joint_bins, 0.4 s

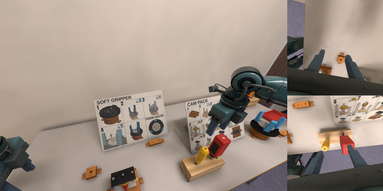R joints 102 79 -90 125 -82 97 30, 349 -330 274, 1 1 -100, 26 -96 0, 62. L joints 99 86 -96 137 -88 93 -30, 293 319 229, 0 2 -100, 99 16 0, 53. Torso joints 497. Base. Head -8 32. Camera 118 -13 597, 84 -12 -53, -14 -99 0

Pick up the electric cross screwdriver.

124 146 129 123 123 130 121 145 128 128 128 128 128 128 128 124 128 128 128 128 128 128
